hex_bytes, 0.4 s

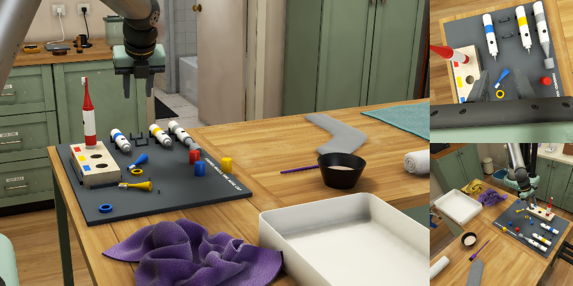R -182 326 1263, -13 88 45, 96 1 26, 39. Base. Camera 524, 0 34 94, 100 0 0

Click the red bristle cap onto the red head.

64BBC29DA78D5188FFA41800800800
